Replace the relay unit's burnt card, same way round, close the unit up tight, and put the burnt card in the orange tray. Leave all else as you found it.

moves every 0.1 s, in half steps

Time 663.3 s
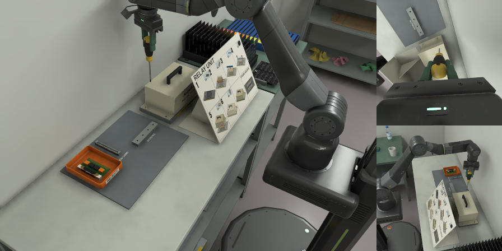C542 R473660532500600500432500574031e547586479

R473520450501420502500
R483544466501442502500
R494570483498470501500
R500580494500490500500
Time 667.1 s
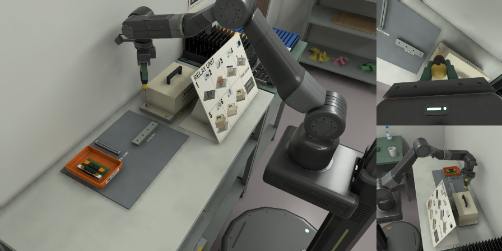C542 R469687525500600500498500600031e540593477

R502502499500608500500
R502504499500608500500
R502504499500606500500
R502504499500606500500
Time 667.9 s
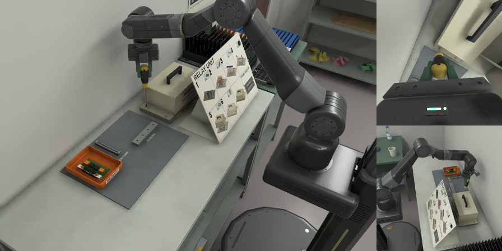C542 R469687525500600500600500501031e540593478

R504502499500606500500
R504502499500608500500
R502502499500608500500
R502502499500608500500
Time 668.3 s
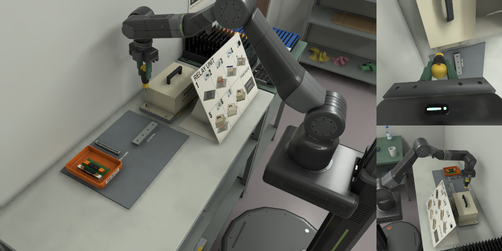C542 R469687525500600500571500430031e540593478

R502502499500598500500
R504496499500556500500
R504492499500504500500
R502490499500450500500
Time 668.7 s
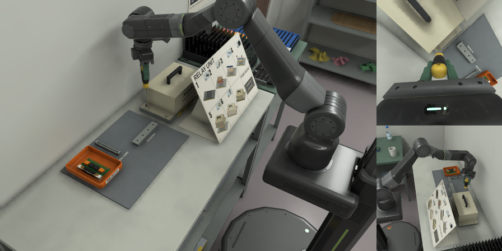C542 R469687525500600500535500406031e540593478

R502492499500414500500
R502498499500398500500
R501498497498396501500
R501498497498394501500
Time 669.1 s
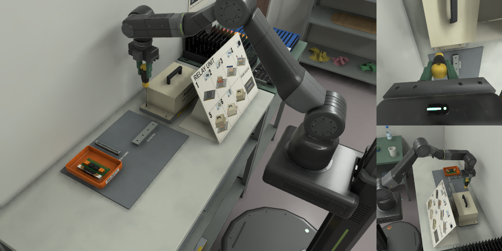C542 R469686525500600500588500453031e540593477

R502498499500394500500
R502498499500396500500
R502498499500396500500
R502498499498394501500
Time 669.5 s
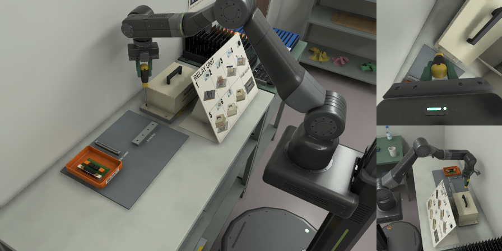C542 R469686525500600500596500529031e540593477

R504498499498394501500
R504498499500396500500
R502498499500396500500
R502498499500394500500
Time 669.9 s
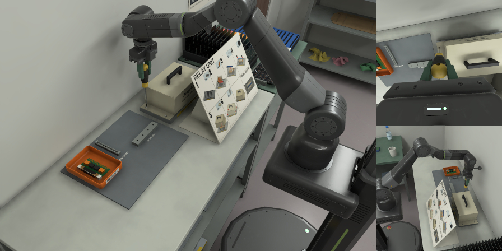C542 R469686525501600500547500588031e540593477

R502498499500394500500
R502498499499394503500
R502498499498394501500
R504498500500396500500
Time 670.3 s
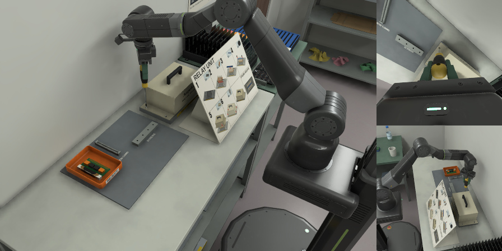C542 R469686525500600500470500595031e540593477

R504498499500396500500
R502498499501394502500
R502498499501394502500
R502498499500394500500
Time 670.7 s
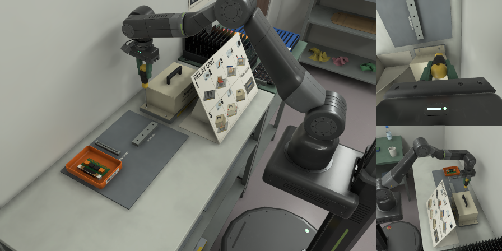C542 R469686525500600500412500547031e541592477

R502498499500394500500
R503498501500396500500
R503498501500402500500
R502500499500438500500
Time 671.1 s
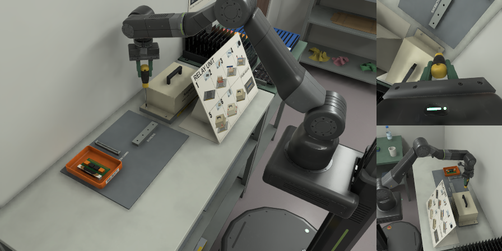C542 R469686525500600501404500472031e540592477

R502504499
R504504499
R502504499500500500500
R502502499
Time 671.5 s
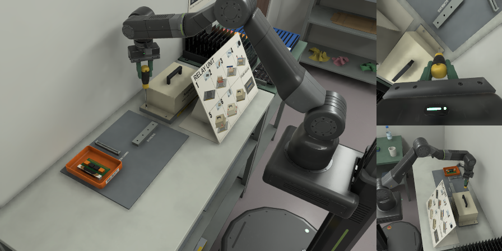C542 R469687525500600500407500463031e540593477

hold
hold
R502502499500544500500
R502502499500588500500
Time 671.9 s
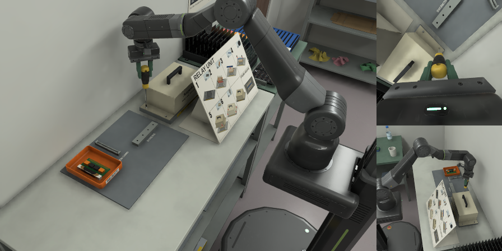C542 R469687525500600500406500466031e540593477

R502502499500606500500
R502502499500608500500
R502502499502610499500
R502502499502610499500
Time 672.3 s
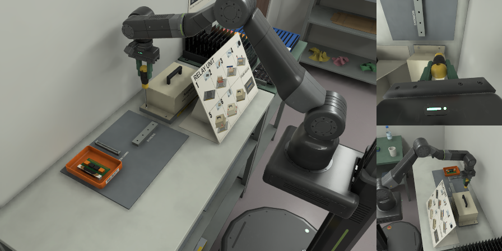C542 R469687525500600500414500550031e540593477

R502502499502608499500
R502502499500608500500
R502502499500608500500
R502502499502608499500
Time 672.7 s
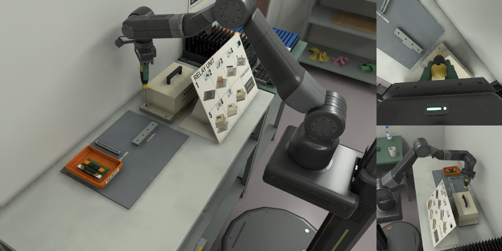C542 R469687525500600500475500597031e540593478

R502502499502610499500
R502502499500610500500
R503502501500608500500
R502502499500608500500
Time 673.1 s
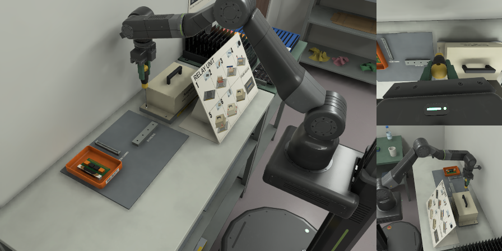C542 R469687525500600500552500585031e540593478

R502502499502608499500
R502502499502608499500
R504502499500610500500
R504502500500610500500
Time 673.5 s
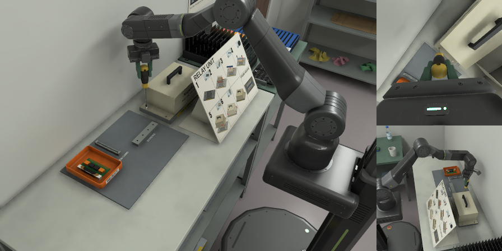C542 R468687525500600500595500532031e540593478

R503502501500608500500
R502502499500608500500
R502502499502610499500
R504502499502610499500
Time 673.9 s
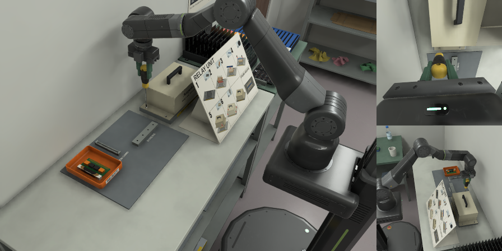C542 R469687525500600500584500445031e540593478

R504502499500608500500
R504502499500600500500
R502496499500556500500
R502492499500504500500
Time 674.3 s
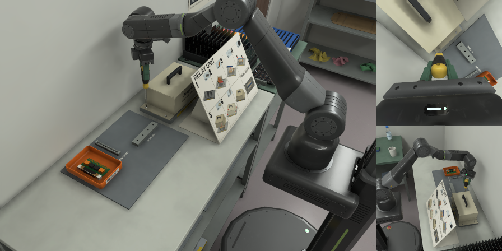C542 R469687525500600500535500406031e540593478

R502490499500452500500
R502494499500414500500
R501498497500398500500
R501498497500396500500
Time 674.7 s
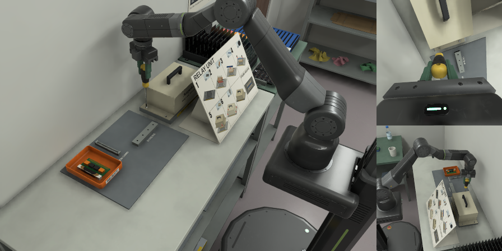C542 R469686525500600500578500437031e540593477

R502498499500394500500
R502498499498394501500
R502498499498396501500
R502498499500396500500
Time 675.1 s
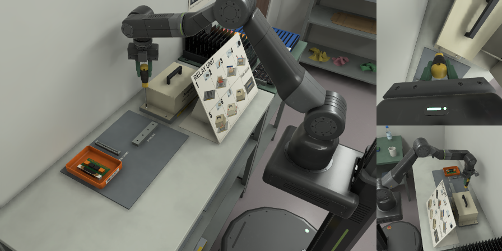C542 R469686525500600500599500510031e540593478

R504498499500394500500
R504498499500394500500
R502498499498394501500
R502498499498396501500
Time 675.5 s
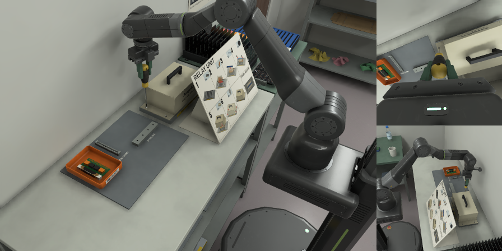C542 R469686525500600500570500571031e540593477

R502498499500396500500
R504498499500394500500
R504498499500394500500
R502498499501394502500
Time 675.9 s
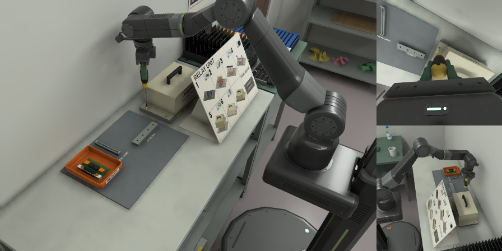C542 R469686525501600500500500600031e540593477

R502496499501394502500
R502496499500396500500
R502498499500396500500
R502500499500394500500
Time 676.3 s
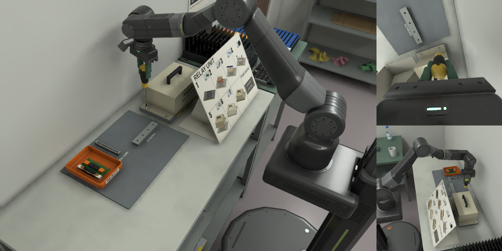C542 R469686525500600500429500571031e540592477

R504498500500394500500
R504498500500394500500
R503498501498396501500
R502498499498402501500
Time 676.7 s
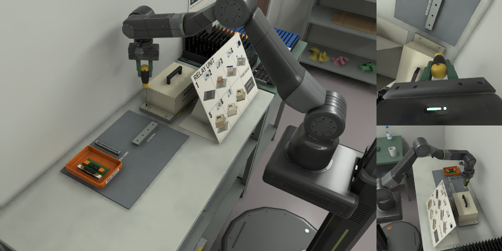C542 R469686525500600500400500499031e540592477

R502500499500438500500
R502504499
R502506499500496500500
R502504499
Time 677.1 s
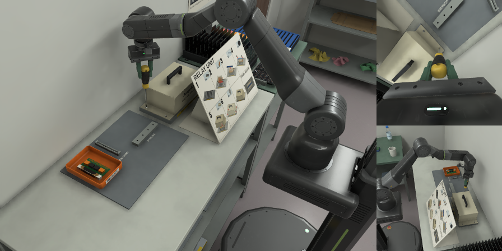C542 R469687525500600500407500463031e540593478

R502502499
hold
hold
R502502499500544500500
R502502499500590500500
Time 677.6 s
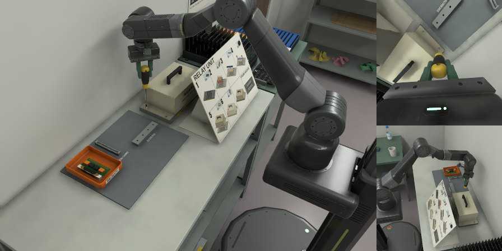C542 R469687525500600500403500474031e540593478

R502502499500608500500
R502502499502608499500
R502502499502608499500
R502502499502608499500
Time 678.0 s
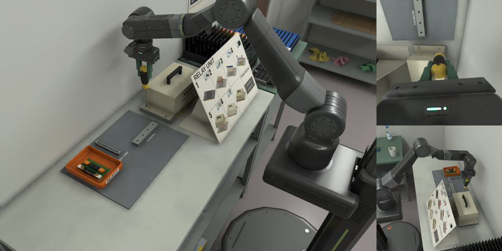C542 R469687525500600500414500550031e540593477

R502502499500610500500
R502502499500610500500
R502502499502608499500
R502502499502608499500
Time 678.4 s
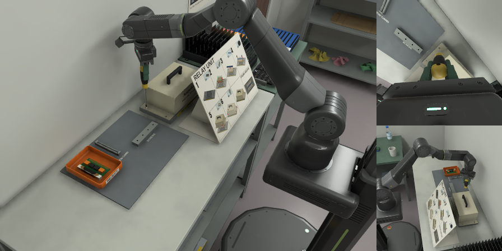C542 R469687525500600500466500594031e540593477

R502502499500608500500
R502502499500608500500
R502502499500610500500
R502502499500610500500
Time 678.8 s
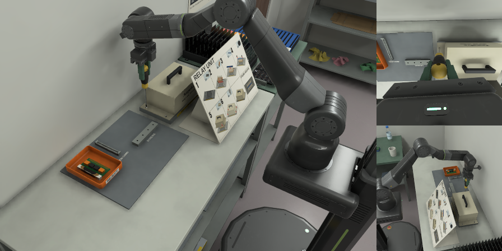C542 R469687525500600500552500585031e540593478

R502502499500608500500
R502502499500608500500
R502502499500610500500
R502502499500610500500
